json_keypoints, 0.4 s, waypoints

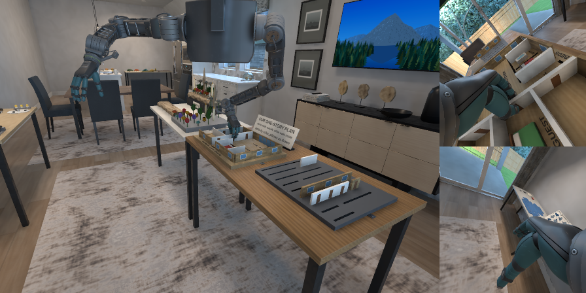R 391 -471 1207, 0 0 -100, 100 -1 0, 96, tips 15 -12 123, 21 106 124, 4 106 125, -13 107 122. L -176 63 876, -1 3 -100, -82 -58 -1, 3, tips 15 -35 124, 23 -53 125, 6 -53 125, -10 -43 55. Base. Camera 1232 196 1366, -92 -14 -37, -16 99 2
{"right": {"points": [390.9, -471.3, 1326.7, 333.0, -470.8, 1206.7, 449.0, -471.5, 1206.8], "thumb": [15.0, -12.1, 123.1], "index": [21.1, 105.7, 124.2], "middle": [4.0, 106.3, 125.3], "ring": [-12.5, 106.7, 121.6]}, "left": {"points": [-174.7, 59.4, 996.0, -185.3, 56.7, 876.0, -166.6, 69.9, 876.2], "thumb": [14.8, -35.3, 124.3], "index": [23.2, -53.4, 124.7], "middle": [5.9, -53.0, 125.4], "ring": [-9.9, -43.5, 55.3]}, "base": [0.0, 0.0, 0.000]}

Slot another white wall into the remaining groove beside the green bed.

{"right": {"points": [390.7, -471.6, 1326.8, 332.8, -471.1, 1206.8, 448.8, -471.9, 1206.9], "thumb": [14.9, -12.0, 123.1]}, "left": {"points": [-175.0, 59.9, 995.1, -190.2, 53.8, 875.0, -162.4, 73.5, 875.3], "thumb": [14.6, -27.1, 124.4], "index": [23.8, -62.2, 125.3], "middle": [6.0, -62.2, 125.7], "ring": [-9.9, -43.0, 56.7]}}
